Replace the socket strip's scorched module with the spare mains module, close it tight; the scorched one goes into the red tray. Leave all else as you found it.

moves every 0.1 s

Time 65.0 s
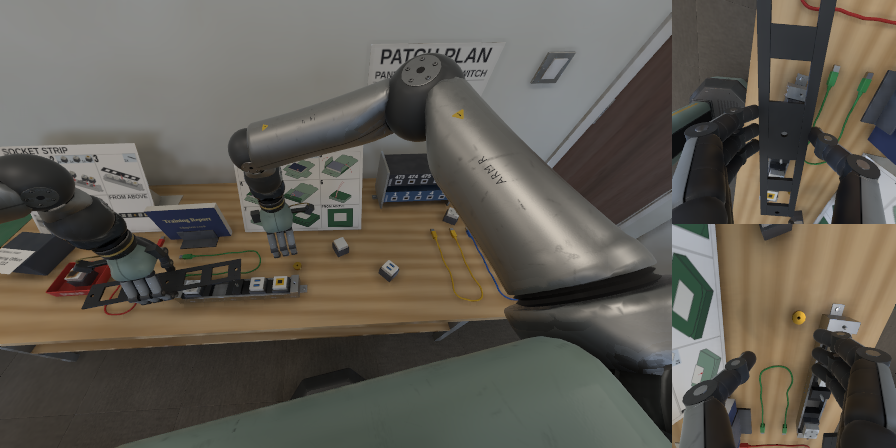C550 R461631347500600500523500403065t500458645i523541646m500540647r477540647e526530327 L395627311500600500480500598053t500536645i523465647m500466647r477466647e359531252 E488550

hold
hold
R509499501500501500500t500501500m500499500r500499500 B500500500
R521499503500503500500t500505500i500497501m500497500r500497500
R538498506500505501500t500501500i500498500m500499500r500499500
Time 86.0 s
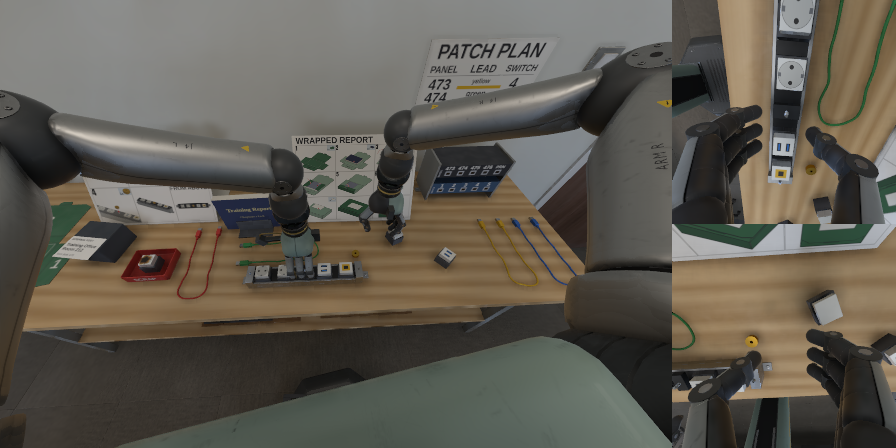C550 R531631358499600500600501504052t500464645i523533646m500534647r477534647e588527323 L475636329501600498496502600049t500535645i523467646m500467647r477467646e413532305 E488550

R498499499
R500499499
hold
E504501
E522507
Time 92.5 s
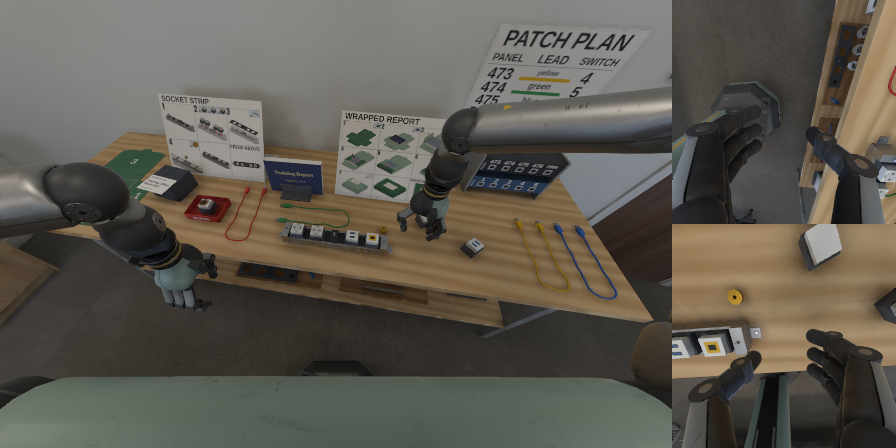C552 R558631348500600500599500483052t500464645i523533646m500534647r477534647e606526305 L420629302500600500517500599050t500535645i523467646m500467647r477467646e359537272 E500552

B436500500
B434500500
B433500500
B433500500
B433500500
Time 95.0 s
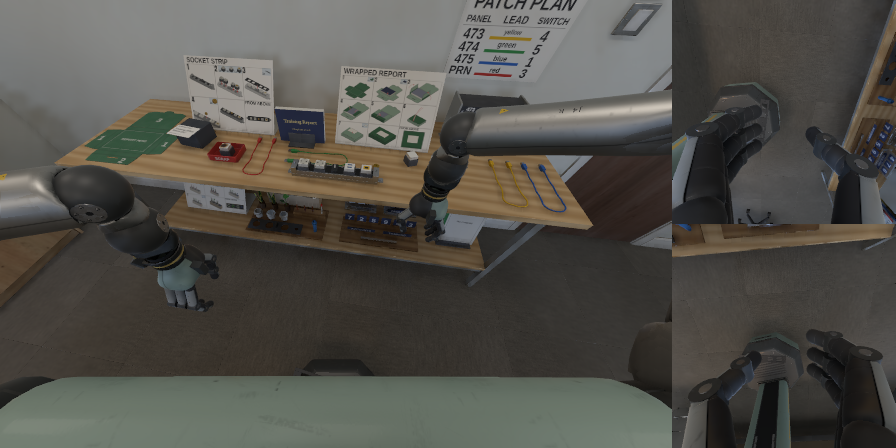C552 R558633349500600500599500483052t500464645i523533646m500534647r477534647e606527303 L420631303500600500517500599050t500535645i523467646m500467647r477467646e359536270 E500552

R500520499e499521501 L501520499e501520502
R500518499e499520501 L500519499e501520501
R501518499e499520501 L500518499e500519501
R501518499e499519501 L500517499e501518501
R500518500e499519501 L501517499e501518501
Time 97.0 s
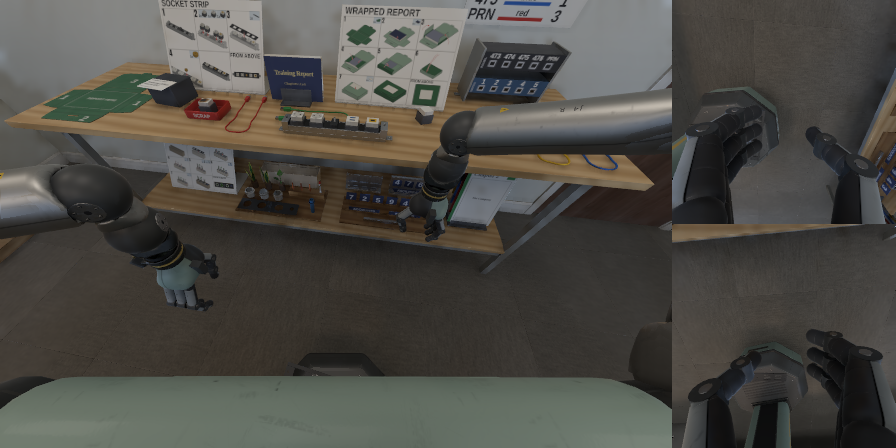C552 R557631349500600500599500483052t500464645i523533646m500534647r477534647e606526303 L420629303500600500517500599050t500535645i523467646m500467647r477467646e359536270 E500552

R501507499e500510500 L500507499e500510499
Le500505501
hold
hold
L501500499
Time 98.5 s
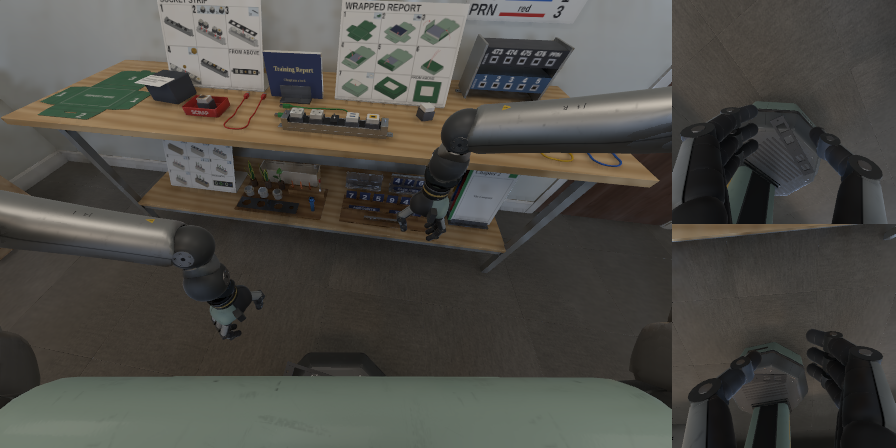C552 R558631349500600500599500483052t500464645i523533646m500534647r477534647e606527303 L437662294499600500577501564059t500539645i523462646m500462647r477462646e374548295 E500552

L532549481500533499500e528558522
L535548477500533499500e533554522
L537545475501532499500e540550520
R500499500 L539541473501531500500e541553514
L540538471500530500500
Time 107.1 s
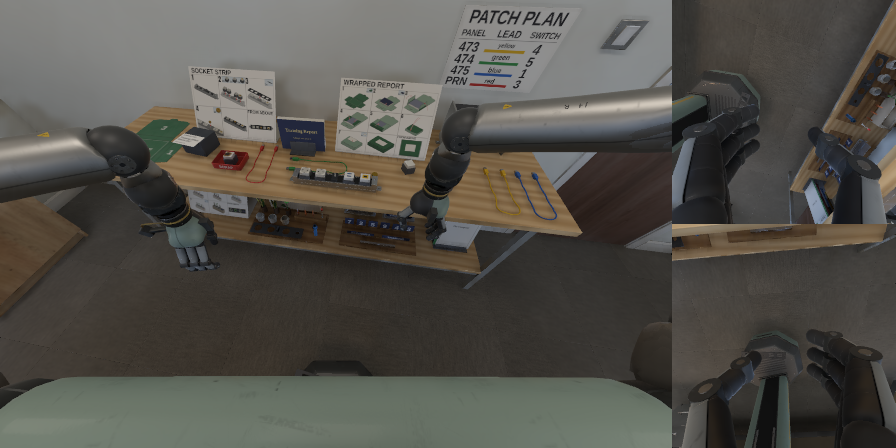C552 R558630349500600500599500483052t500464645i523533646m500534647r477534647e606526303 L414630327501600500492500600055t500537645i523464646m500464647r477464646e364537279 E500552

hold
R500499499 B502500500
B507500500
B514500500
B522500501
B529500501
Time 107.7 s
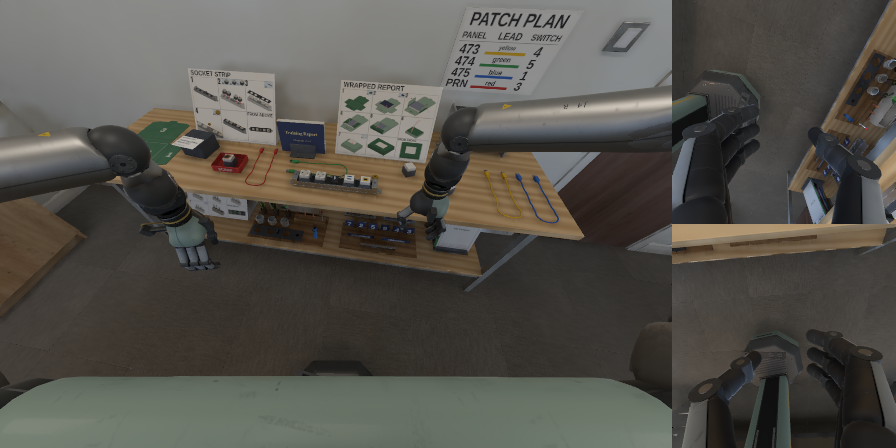C551 R558630349500600500599501483052t500464645i523533646m500534647r477534647e606526304 L414630328501600500492500600055t500537645i523464646m500464647r477464646e364537280 E500552

B536500501
B541500500
B546500501
B550500501
B552499501
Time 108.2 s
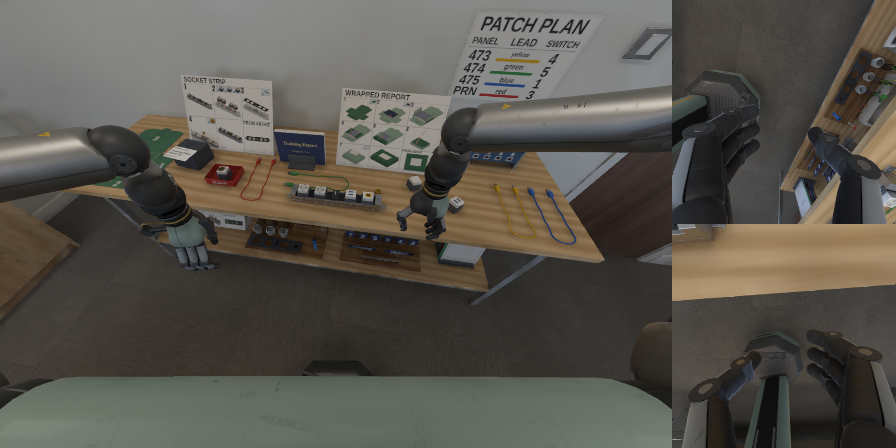C552 R557630349500600500599500483052t500464645i523533646m500534647r477534647e606526303 L414630328501600500492500600055t500537645i523464646m500464647r477464646e364537279 E500552

B556499501
B557500501
B557500501
B556500501
B555500501
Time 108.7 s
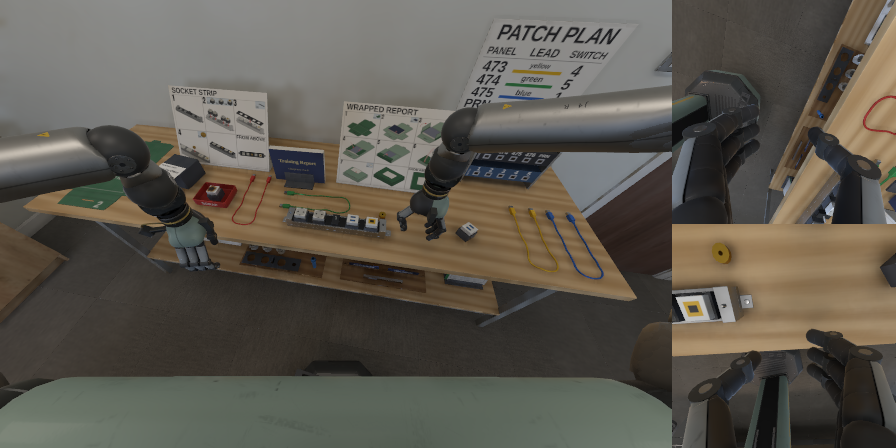C552 R558630349500600500599500483052t500464645i523533646m500534647r477534647e606526302 L414630327501600500492500600055t500537645i523464646m500464647r477464646e364537279 E500552

B552500501
B548500501
B543500501
B538500501
B532500501
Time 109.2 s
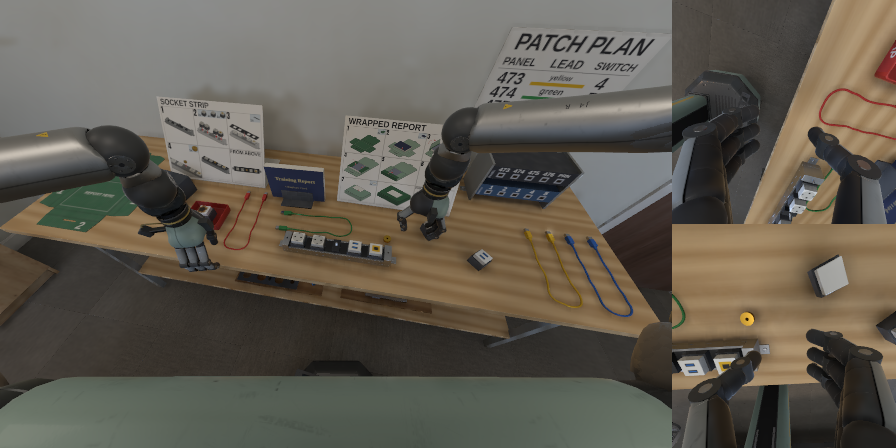C552 R558630348500600500599500483052t500464645i523533646m500534647r477534647e606526302 L414630327501600500492500600055t500537645i523464646m500464647r477464646e363537278 E500552

B525500501
B518499500
B509499500
hold
hold
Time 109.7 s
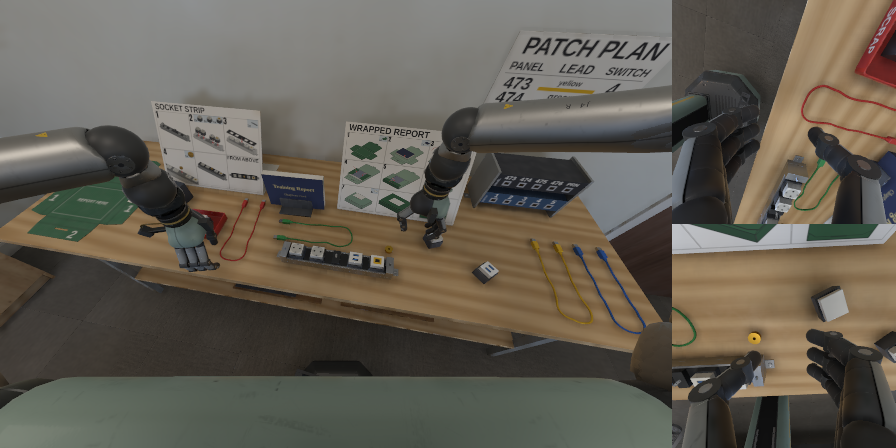C552 R557630348500600500599500483052t500464645i523533646m500534647r477534647e606526302 L414630327501600500492500600055t500537645i523464646m500464647r477464646e363537278 E500552

hold
hold
hold
hold
hold
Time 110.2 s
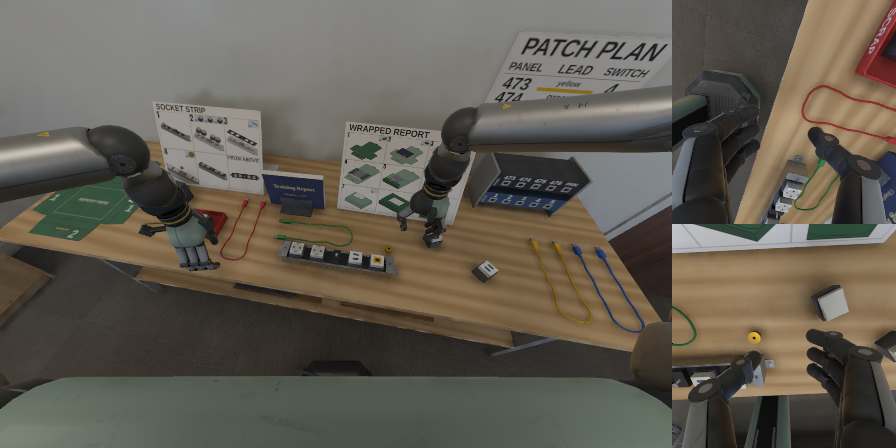C552 R558630349500600500599500483052t500464645i523533646m500534647r477534647e606526303 L414630327501600500492500600055t500537645i523464646m500464647r477464646e364537279 E500552

hold
L496499505500501500500
L491500514500502500500
L483501525500503500500
L476502534500505500500
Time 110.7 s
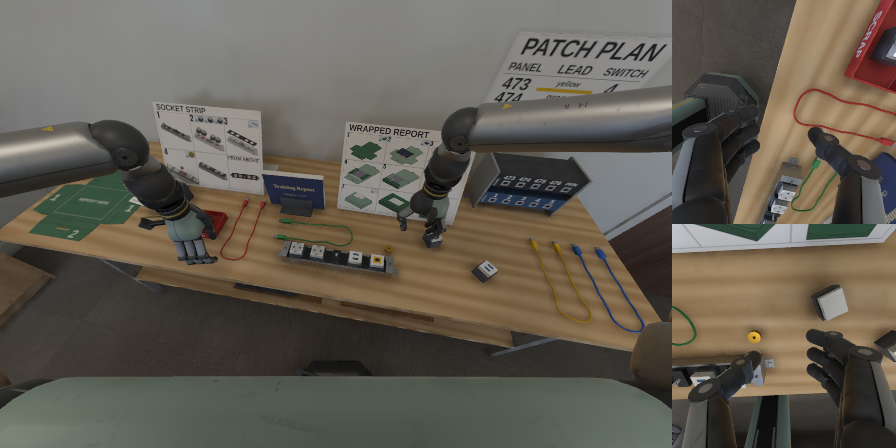C552 R557630349500600500599500483052t500464645i523533646m500534647r477534647e606526303 L410630334501600500495500600055t500537645i523464646m500464647r477464646e365537281 E500552

L472502539501506500500
L471502541501506501500
L471502542501506501500e517496523
L471502542501506501500e520497526
L472500541501506501500e522499527
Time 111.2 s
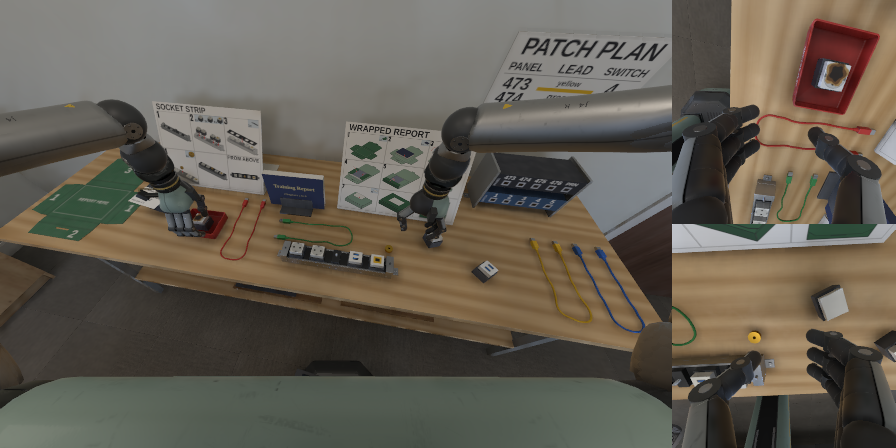C552 R558630349500600500599500483052t500464645i523533646m500534647r477534647e606526302 L394632356500600500507500600055t500537645i523464646m500464647r477464646e372536290 E500552

L474501539501506500500e524502528
L477501534501505500500
L482500526501504501500
L487500517
L493499509501501501500
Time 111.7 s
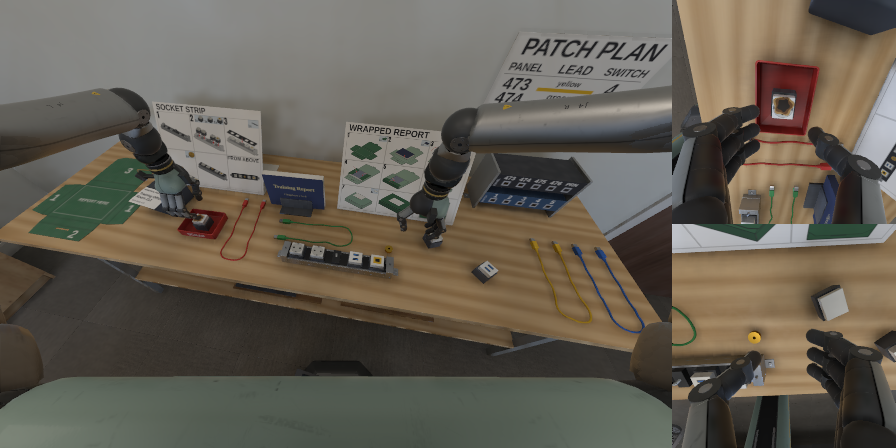C552 R558631348500600500599500483052t500464645i523533646m500534647r477534647e606526302 L383633373500600500515500599055t500537645i523464646m500464647r477464646e383537302 E500552

L497499503
hold
L501499499
hold
hold
hold
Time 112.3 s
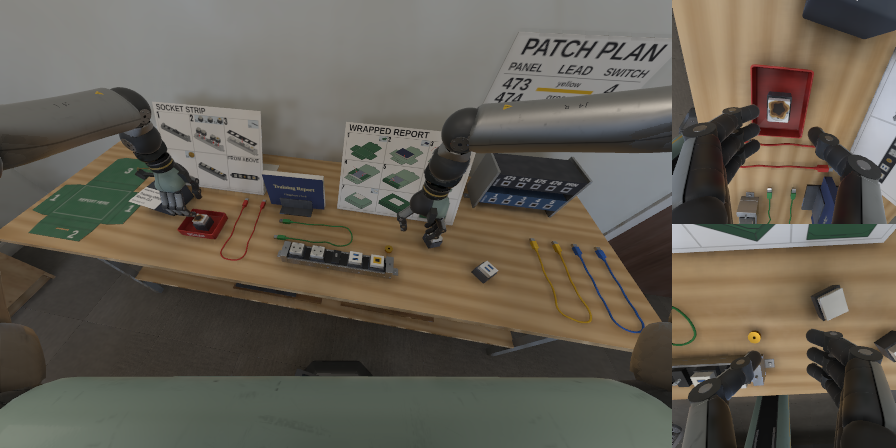C552 R558631348500600500599500483052t500464645i523533646m500534647r477534647e606526302 L382633374500600500515500599055t500537645i523464646m500464647r477464646e384538303 E500552

L500507497t500497500i500503500m500503500r500503500
L499515494500501500500t500492499i500504500m500504500r500504500
L499523493t500499500i500501500m500501500r500501500
L499526493t500495499i500503500m500503500r500503500
L500523495t500501500i500501500m500501500r500500501e500519502
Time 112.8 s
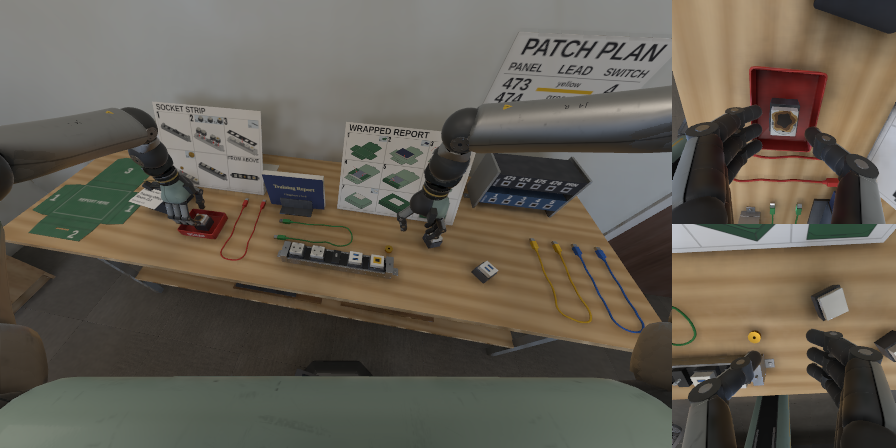C552 R558630348500600500599500483052t500464645i523533646m500534647r477534647e606526302 L382644372500600500516500599048t500533644i523467646m500467647r477467646e382542302 E500552

L500517497
L500510499m500499500r500499500
L501505499
hold
hold
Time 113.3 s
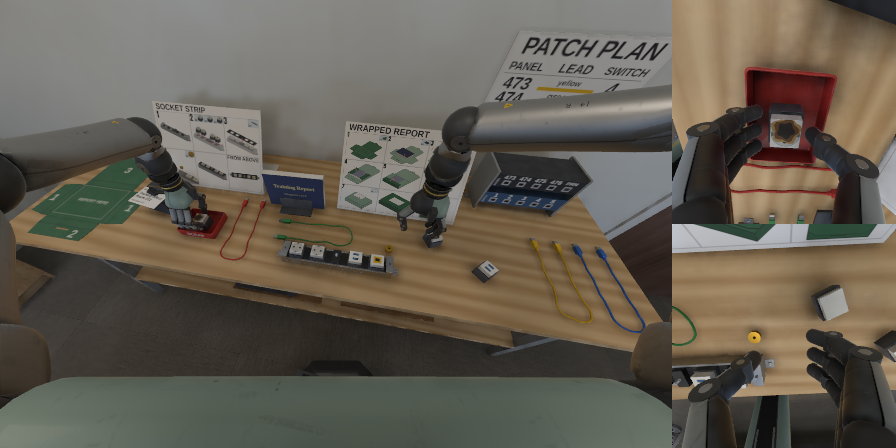C552 R558630348500600500599500483052t500464645i523533646m500534647r477534647e606526302 L382648372500600500516500599049t500534644i523467646m500467647r477467647e382546303 E500552

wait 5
Lt500497500i500503500m500504500r500503500
L502499499500499500500t500494500i500507500m500507500r500507500
Lt500490500i500510500m500510500r500510500
Lt500496500i500505500m500505500r500505500
Lt500496500i500505500m500505500r500505500
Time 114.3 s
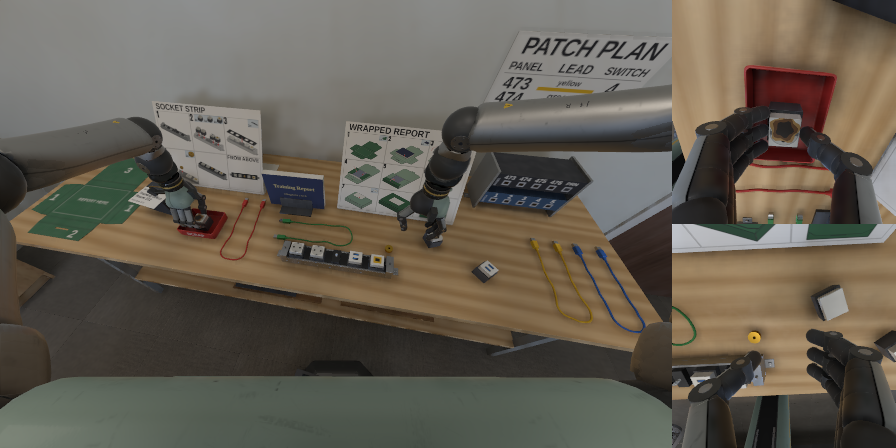C552 R558630348500600500599500483052t500464645i523533646m500534647r477534647e606526302 L382648372500600500515500599034t500527645i523475647m500475647r477475647e382546303 E500552

Lt500500501i500501500m500501500r500501500
Lt500484495i500508498m500509498r500508498
Lt500469486i500516495m500517495r500516495
Lt500463480i500521492m500521492r500519493
Lt500469484i500519493r500513495
L500498499t500474488r500503499
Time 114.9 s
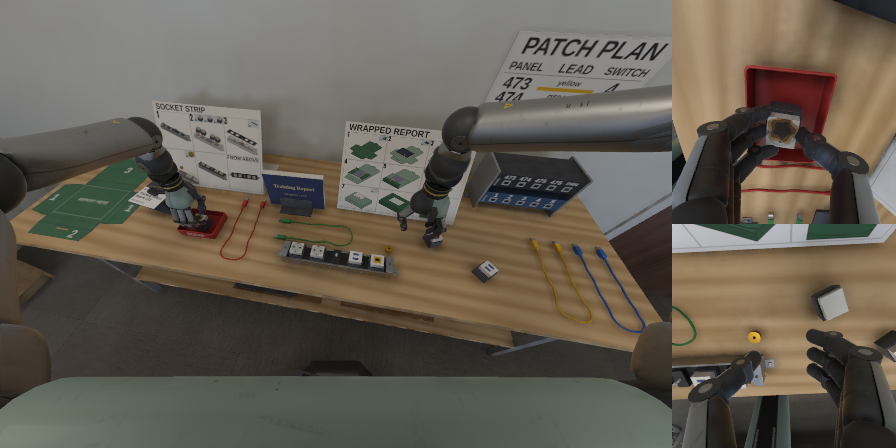C552 R558630348500600500599500483052t500464645i523533646m500534647r477534647e606526302 L382648372500600500515500599028t500521643i523476646m500475647r477488643e382546303 E500552

L500495499t500478491i500519494m500522493r500497502
L501492499t500479492i500518494m500521493r500496502
L501486499t500480493i500518495m500520494
L501479498t500481493i500517495m500519494
L502466497t500484494i500515495m500518494r500495502
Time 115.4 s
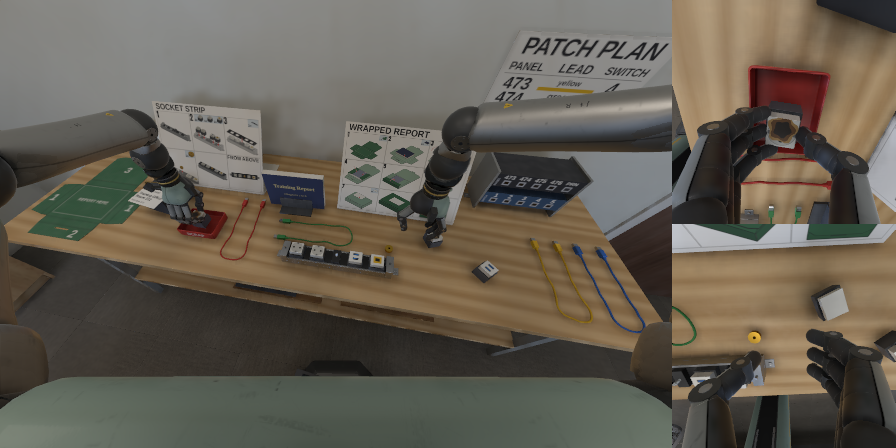C552 R558630348500600500599500483052t500464645i523533646m500534647r477534647e606526302 L382644372500600500515500599029t500521643i523477647m500475647r477487644e382543302 E500552

L504457493500501500500t500490497i500512497m500514496r500491503
L516463480500503499500
L528477466499506500500t500490497i500511497r500494502
L534488458499507500500t500489496r500499500
L538494456500508500500t500487496r500501500
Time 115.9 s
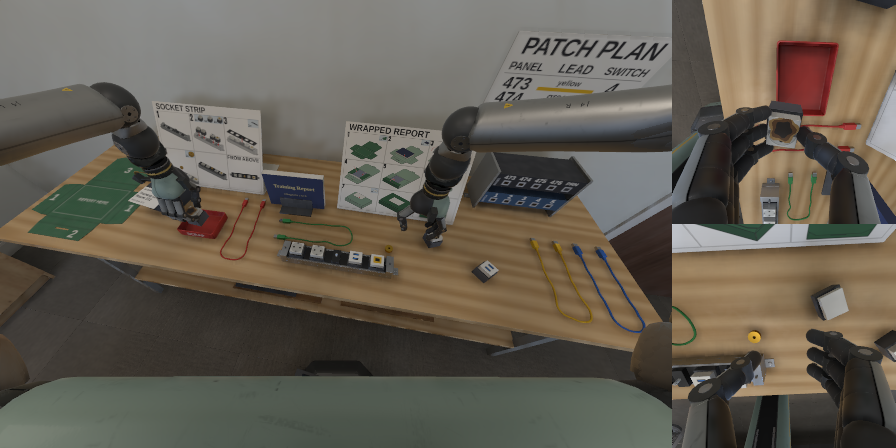C552 R558630349500600500599500483052t500464645i523533646m500534647r477534647e606526302 L392627360500600500523500597029t500523644i523477647m500475647r477481646e373535292 E500552

L539497454500508500500e486497481
L539498455499509500500e492490486
L537498457499508499500t500488496r500499500e495491490
L535498458499507499500m500513496e496496492
L526498468499505500500t500489496
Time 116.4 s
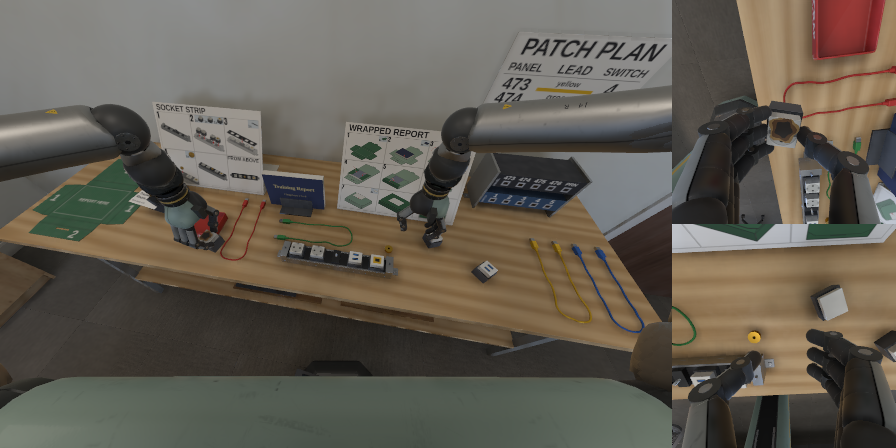C552 R557630349500600500599500483052t500464645i523533646m500534647r477534647e606526303 L412626337500600501537499593029t500523644i523477647m500476647r477482646e367533283 E500552

L516499480499504500500i500510497
L508499491
L502500496t500492498i500508498m500510497r500496501
hold
Lt500491497m500511497r500497501
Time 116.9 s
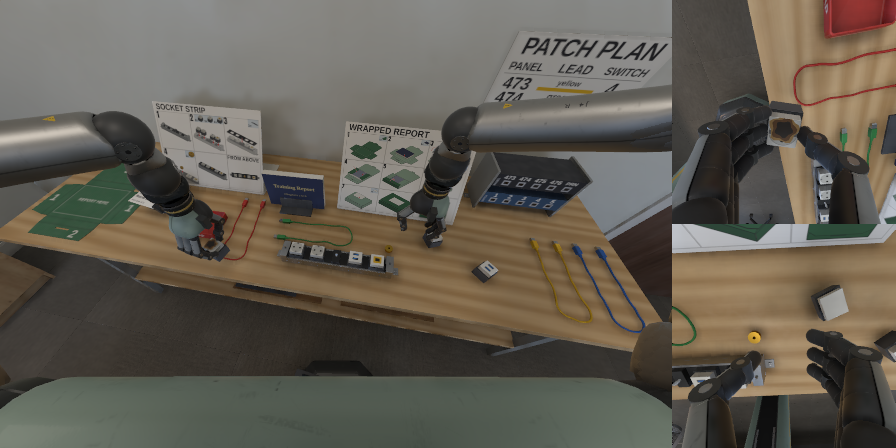C552 R558630349500600500599500483052t500464645i523533646m500534647r477534647e606526302 L416626331500600500540500592030t500524644i523477647m500476647r477481646e366533282 E500552

hold
B495500500
B485500500
B474500500
Lr500499500 B465500500
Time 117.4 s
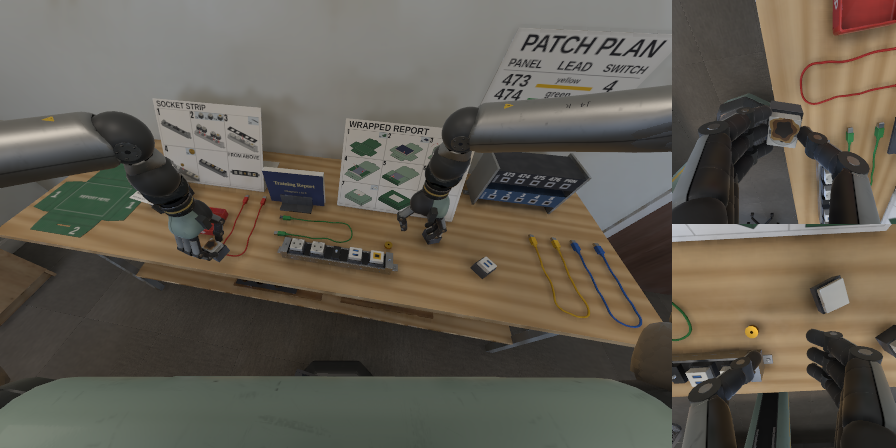C552 R557631348500600500599500483052t500464645i523533646m500534647r477534647e606526299 L416626330500600499540501592030t500524644i523477647m500476647r477481646e366533278 E500552

B455500500
B447500499
Lt500490497 B442500499
B438500500
B433500500
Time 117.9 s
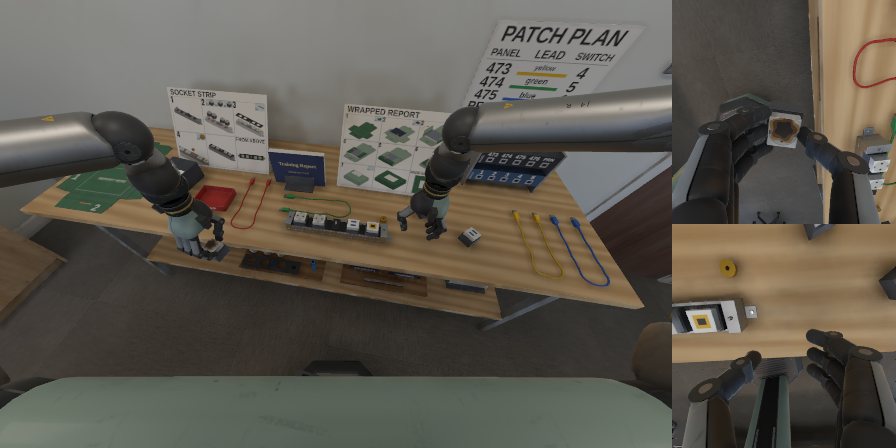C552 R557630348500600500599500483052t500464645i523533646m500534647r477534647e606526302 L416626331500600500540500592030t500524644i523477647m500476647r477481646e366533281 E500552

B433500500
B432500500
B434500500
B438500499
B445500499
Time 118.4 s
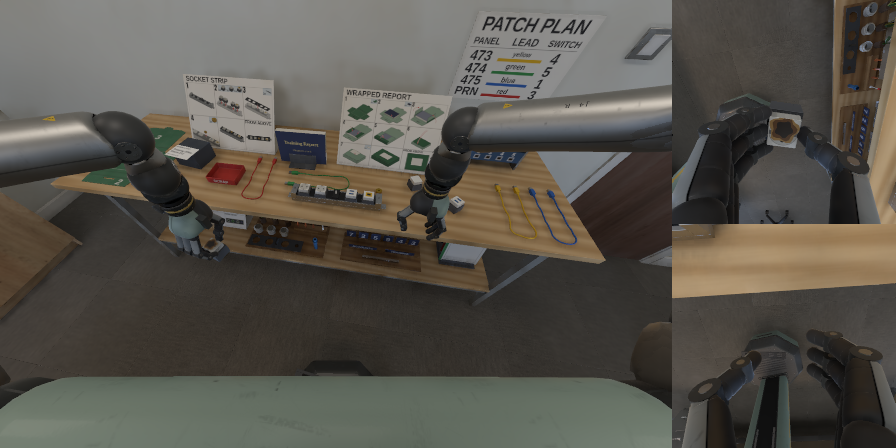C552 R558630349500600500599500483052t500464645i523533646m500534647r477534647e606526300 L416626332500600500540500592030t500524644i523477647m500476647r477481646e367533280 E500552

B450500500
B458500500
B468500500
B477500500
B488500500
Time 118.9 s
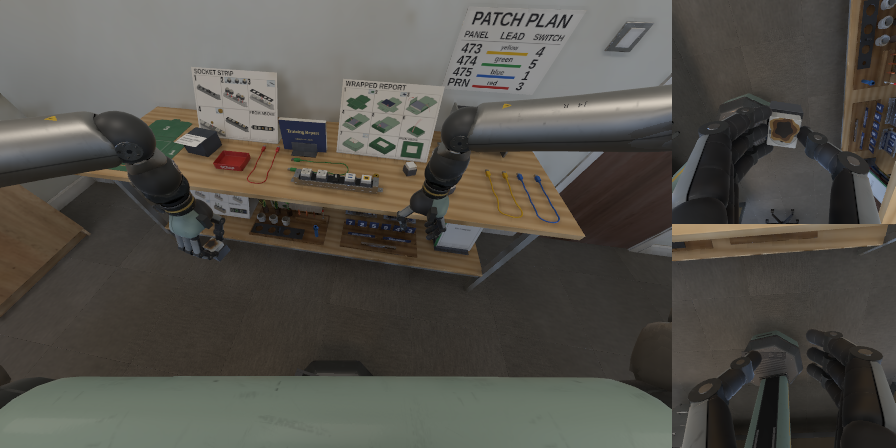C551 R558630350500600500599500483052t500464645i523533646m500534647r477534647e606526304 L416626332500600500540500592030t500524644i523477647m500476647r477481646e367533284 E500552

hold
hold
hold
hold
hold
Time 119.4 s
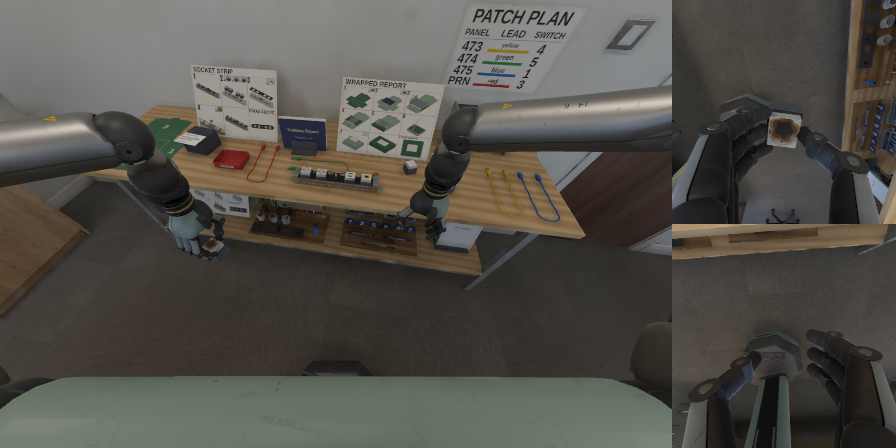C552 R557630348500600500599500483052t500464645i523533646m500534647r477534647e606526302 L416626331500600500540500592030t500524644i523477647m500476647r477481646e366533282 E500552

hold
hold
hold
hold
hold
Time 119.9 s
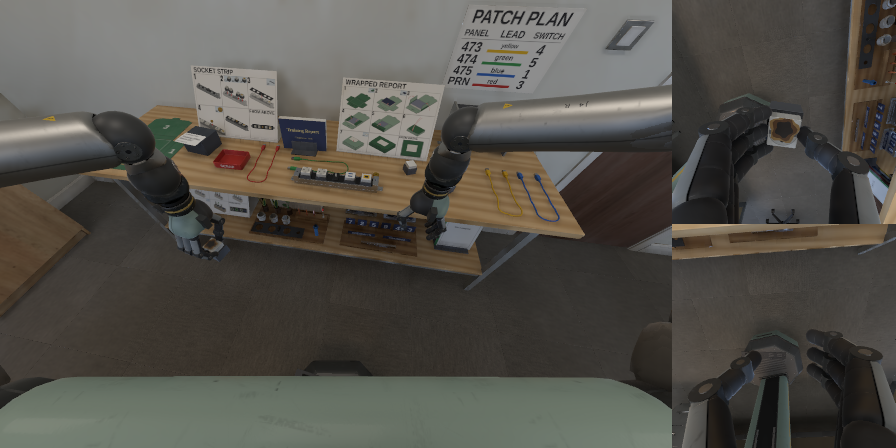C552 R558630349500600500599500483052t500464645i523533646m500534647r477534647e606526302 L416626331500600500540500592030t500524644i523477647m500476647r477481646e366533282 E500552

R500500498 L500500498
R500503499e499505501 L500503499e501504502
R501509499e499510501 L501508499e501509502
R501514499e499515501 L501513499e501515502
R500518499e499519501 L501518499e501518502
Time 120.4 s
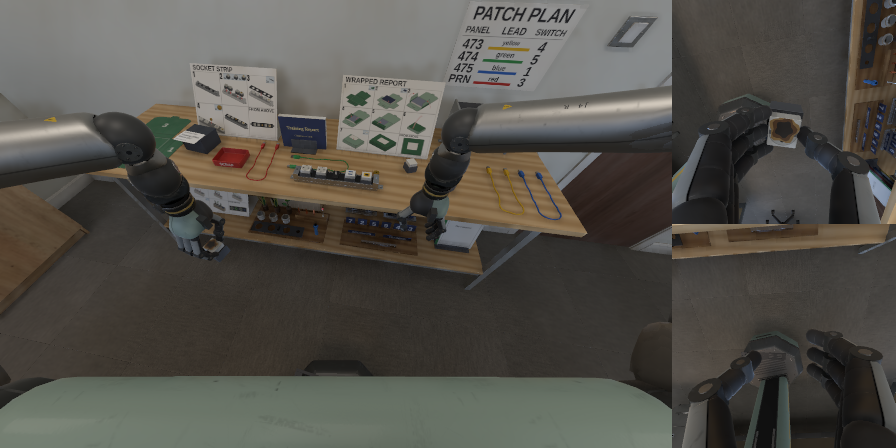C552 R558631349500600500599500483052t500464645i523533646m500534647r477534647e606527303 L416626331500600500540500592030t500524644i523477647m500476647r477481646e366534282 E500552

R500522499e498522502 L500521499i500509497r500498501e501521502
R500524499e498524502 L500523499e501522502
R501525499e499525502 L500525499e501523502
R501521499e499523501 L501521500e501522502
R501521499e499522501 L501521499e501522502
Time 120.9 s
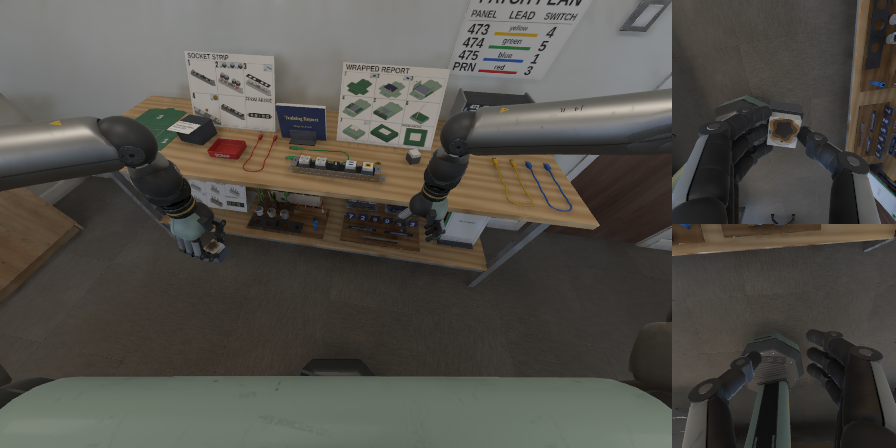C552 R558632349500600500599500483052t500464645i523533646m500534647r477534647e606527303 L416628331500600500540500592030t500524644i523478646m500476647r477481646e367533283 E500552

R500520499e498522501 L500519499e501521501
R500522499e498523502 L500521499e501522502
R500520500e499522501 L500520499e501521502
R500518500e499520501 L500519499e501520501
R501519499e499521501 L501519499e501520502
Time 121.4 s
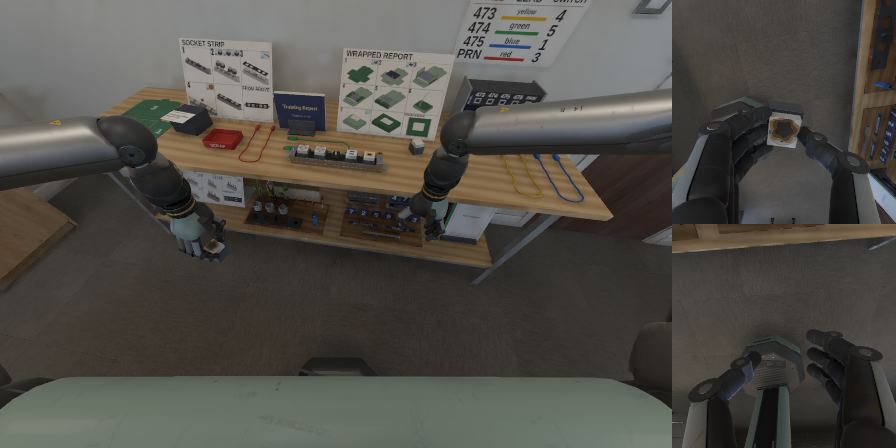C552 R557632349500600500599501483052t500464645i523533646m500534647r477534647e606527303 L416628331500600500540500592030t500524644i523478646m500476647r477481646e366533283 E500552

R501519498e499520501 L501518499e501520502
R500518499e499520501 L501518499e501519502
R500517500e498519501 L500517499e501518501
R500520499e498521501 L500519499e501520501
R500522499e499523501 L500521499e501523502
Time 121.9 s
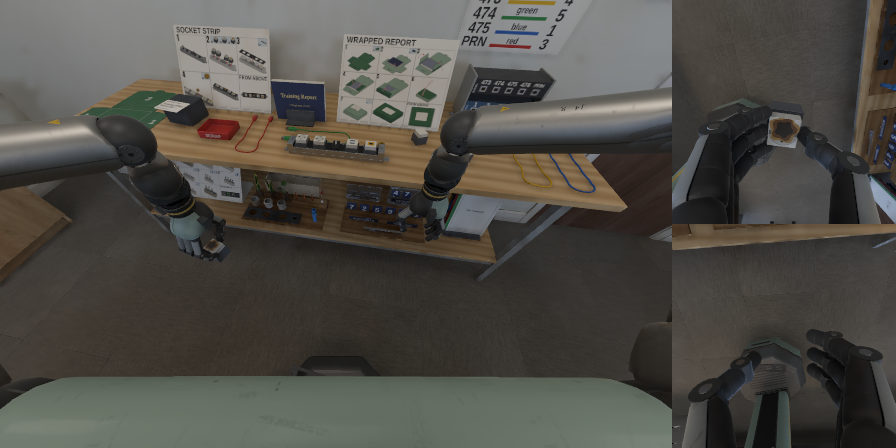C552 R557632349500600500599500483052t500464645i523533646m500534647r477534647e606527303 L416628331500600500540500592030t500524644i523478646m500476647r477481646e367533283 E500552

R501522499e499523501 L500521499e501522502
R501520499e499522501 L500520499e501521502
R500518499e499520501 L501519499e501520502
R500519499e499521501 L501519499e501520502
R500520499e499521501 L500519499e501520502
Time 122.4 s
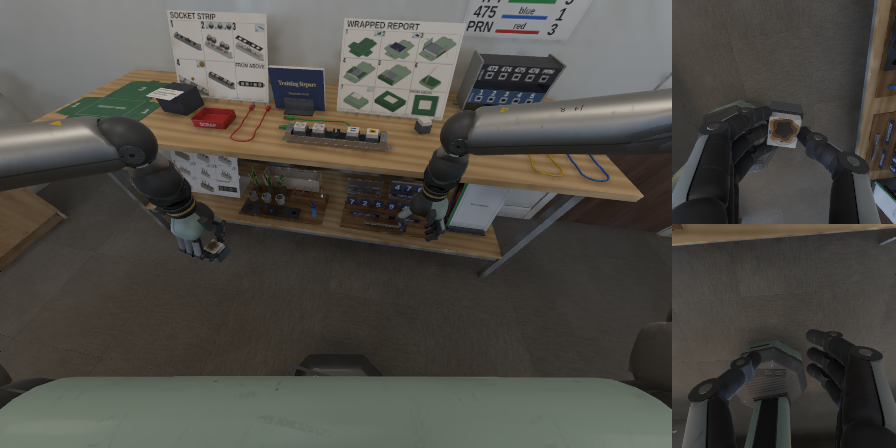C552 R557632349500600500599500483052t500464645i523533646m500534647r477534647e606527303 L416628331500600500540500592030t500524644i523478646m500476647r477481646e367534283 E500552

R501518499e499520501 L500518499e501519501
R501518499e499519501 L500517499e501519501
R500515500e499518500 L501515499e501518501
R500511499e499515500 L501511499e501515501
R500506499e499510500 L500506499e501509501
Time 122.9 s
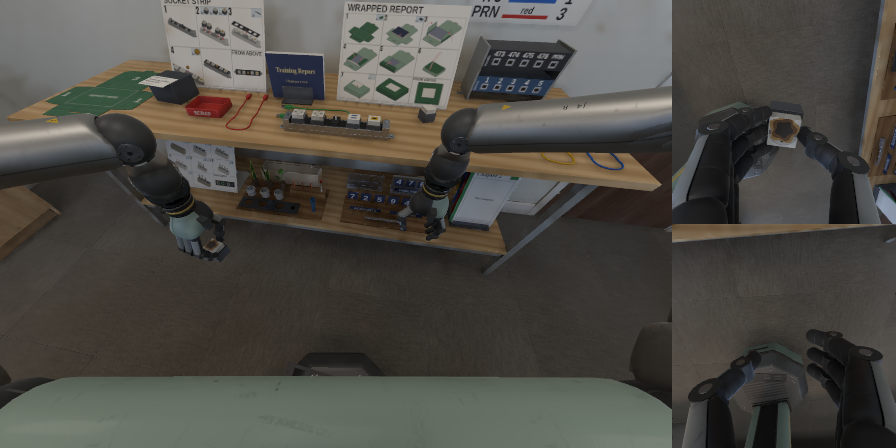C552 R558631349500600500599500483052t500464645i523533646m500534647r477534647e606526303 L416627331500600500540500592030t500524644i523478646m500476647r477481646e366533282 E500552

hold
hold
hold
hold
hold
R503504493500508500500t500497500i500503500m500502500r500503500 L503506495500503500500
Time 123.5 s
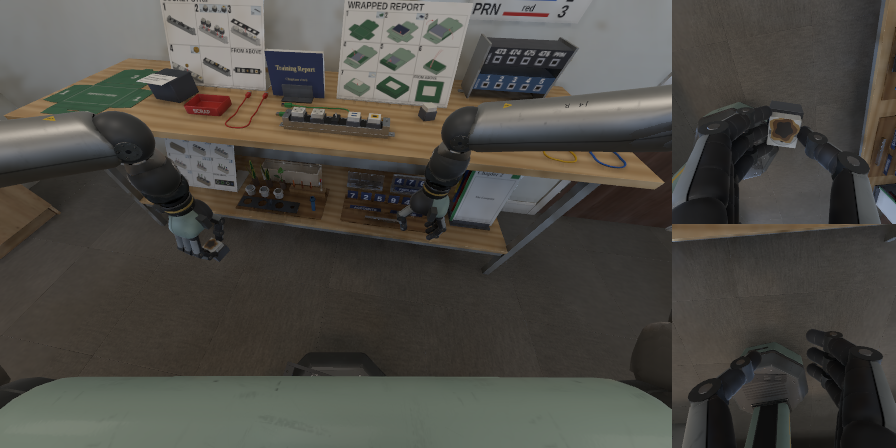C552 R557630349500600500599500483052t500464645i523533646m500534647r477534647e606526303 L416626331500600500540500592030t500524644i523478646m500476647r477481646e366533282 E500552

R507509485500517500500t500494500i500507500m500506500r500506500 L506515489500507500500
R512517473500531500500t500490500i500510500m500509500r500509500 L511527479500512500500
R515523465500543500500t500491500i500509500m500509500r500508500 L515536473501516500500
R517527459500549500500e527521482 L517542469501519500500
R518528457500552500500r500503500e524521481 L517545467500520500500t500488496m500512496r500499500
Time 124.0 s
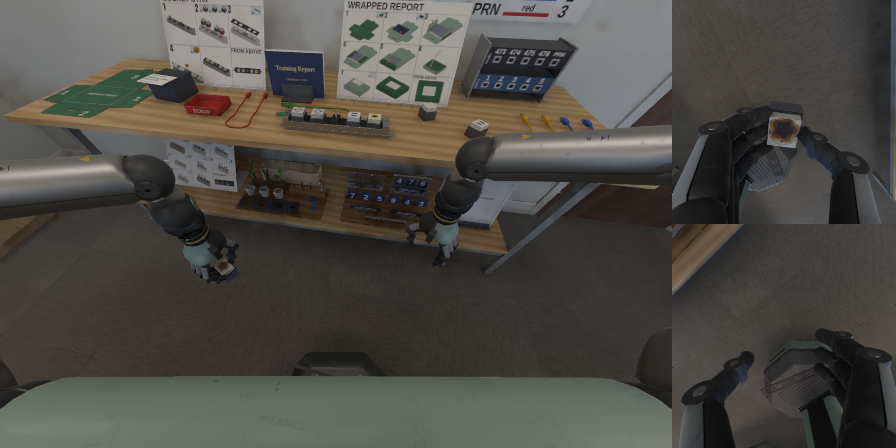C552 R564640334500600500569500428071t500455645i523544646m500544647r477543647e617535296 L422642320500600500561500579030t500524644i523478646m500476647r477481646e366539284 E500552

R518529457500553500500e526528477 L517546466500520500500t500486496i500510497m500513496r500501500e504528512
R518529458500553500500e527532474 L517545467501520500500t500486495e503535510
R518529456500554500500 L518546466500521500500e506538510
R518528456500554500500 L518546466500522500500e509535512
R516528457500553500500e520527469 L517545465501523500500e509537508
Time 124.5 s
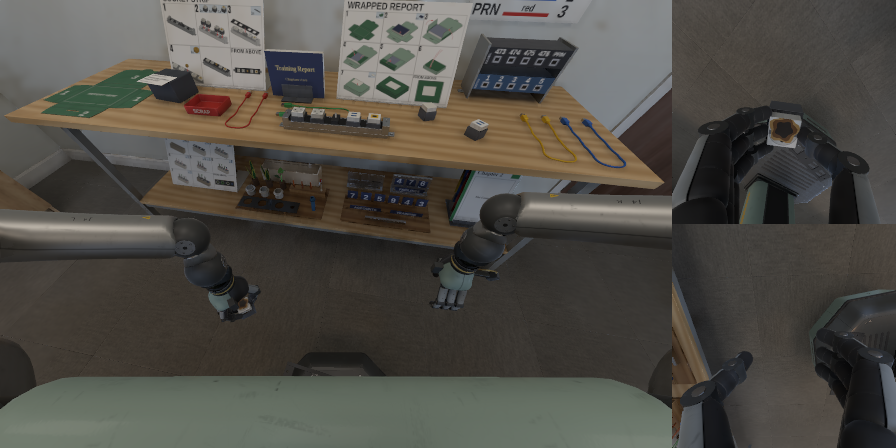C552 R573656311500600500477500403073t500454645i523545646m500545647r477545647e630549282 L431667302500600499587501550029t500523644i523478646m500476647r477481646e370557291 E500552

R515529456500554500500 L517545464501524500500e509539506
R513528456500554500500 L516545464500525499500
R509527456500554500500 L516544464500527499500e512541499
R505526457499554500500 L516543464500527500500e513542498
R503525457499554500500 L515541465501526500500e513540495
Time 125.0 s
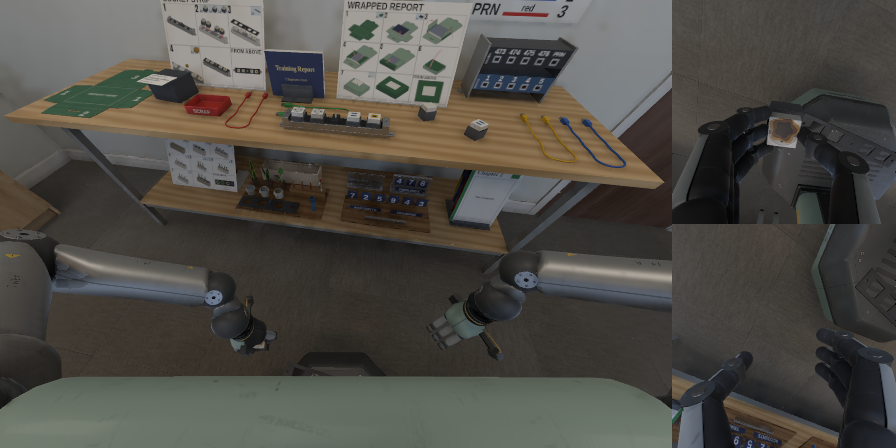C552 R579670290500600500409500458073t500454645i523545646m500545647r477545647e637559266 L439689285500600500600500508029t500523644i523478646m500476647r477481646e377579292 E500552

R500524458500553500500 L512534471501522499500e511533491
R497524457500552500500 L510527476500518499500e509524494
R496524457500553500500 L507518484500513500500e508516498
R496524458500554500500 L504510491500508500500e505509500
R496523457500554500500 L501504496t500489497i500509498m500512497r500498501e502503500
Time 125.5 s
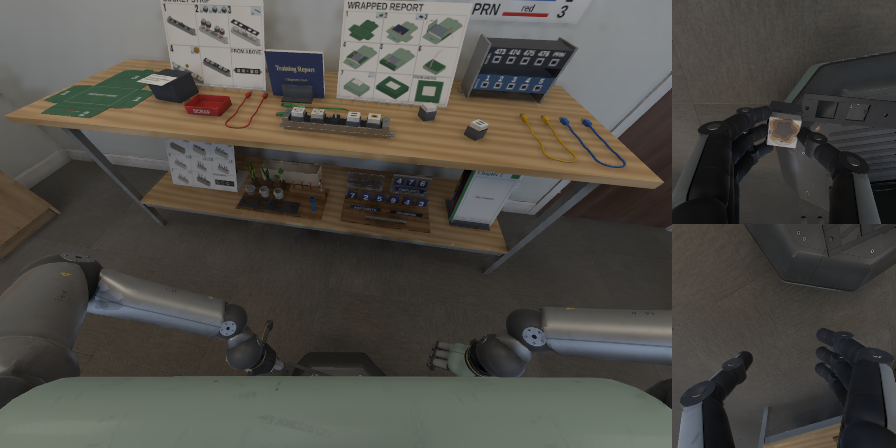C552 R578686265501600499422501563073t500454645i523545646m500545647r477545647e639567259 L445705272499600500596500474029t500523644i523478646m500476647r477481646e382591291 E500552

R495523458500552500500 L500501498t500492498i500508498m500510497r500497501
R495523457500552500500
R496522460501550500500 Li500507498
R497519466501544501500
R497515473501534501500e499514485
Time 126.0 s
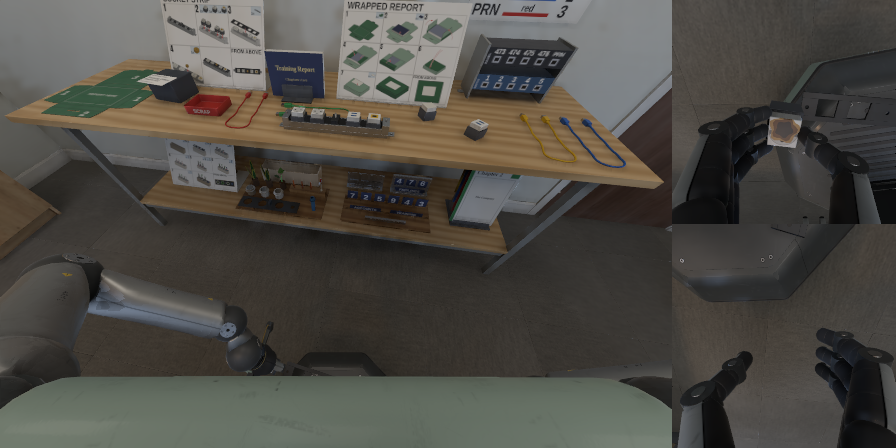C552 R576698244500600500503500600073t500454645i523545646m500545647r477545647e638576253 L445705272500600500596500473030t500524645i523478646m500476647r477480647e382591291 E500552

R497510482500522500500e500511483 Lt500492498
R498506488500514500500e500507486
R499502496501507500500 Lm500509497
R500500499 Li500506498
hold
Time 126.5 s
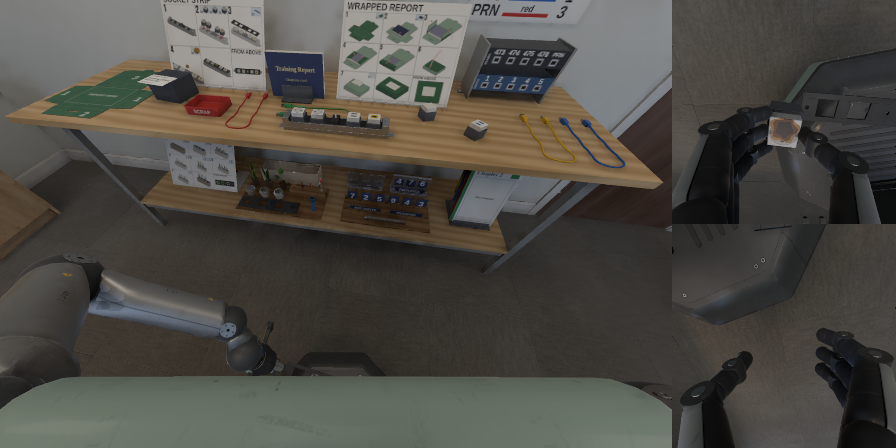C552 R575701238501600500528500596073t500454645i523545646m500545647r477545647e638580248 L445705272500600500596500473030t500524645i523478646m500476646r477480647e382591291 E500552

hold
hold
hold
R498500500 L499500501
hold
hold
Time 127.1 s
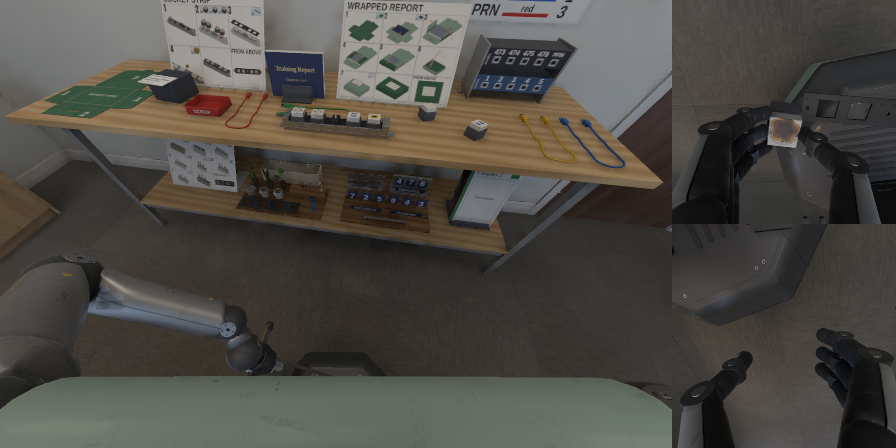C552 R575701238500600500527500596073t500454645i523545646m500545647r477545647e637580248 L444705272500600500596500473030t500524645i523478646m500476646r477480647e382591291 E500552

L500500500
hold
L500501499
L501507499500499500500
L501514498500497499500
L502522497500496499500
L501527497500495500500t500491497r500498500
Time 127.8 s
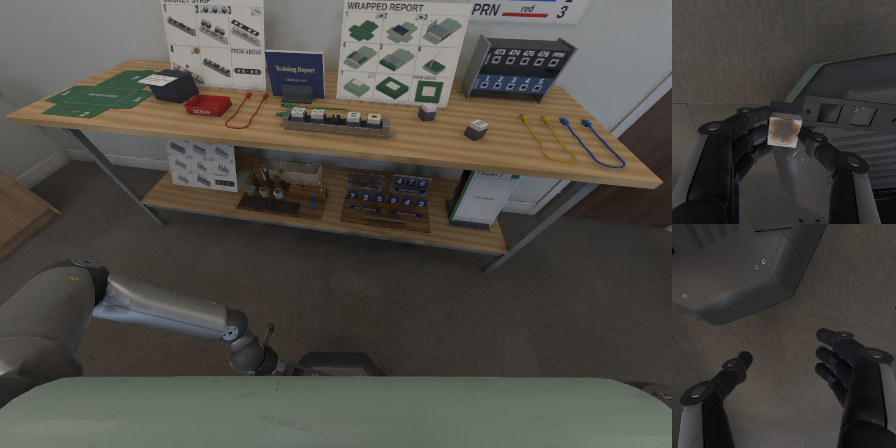C552 R575701238500600500527500596073t500454645i523545646m500545647r477545647e637580248 L445712271500600500597500477030t500524645i523478646m500476646r477480647e383594290 E500552

L501524498
L501517499500498499500t500489496i500507498m500510497r500499500
L503509499t500487496i500508498m500511497r500501500
L506504498
L508501497t500490497i500507498m500510497r500499500
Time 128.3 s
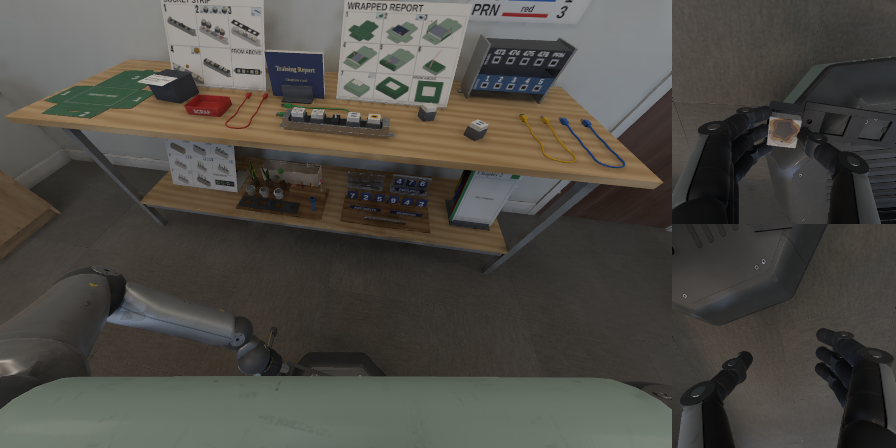C552 R575701238500600500527499596073t500454645i523545646m500545647r477545647e637580248 L447720271501600499598499481030t500524645i523478646m500476646r477480646e387599289 E500552

L509501497t500488496i500508498m500511497r500500501
L510501497t500487496i500509498m500512497r500501500
L511501497t500485495i500511497m500514496r500502500
L513501496
L515501495
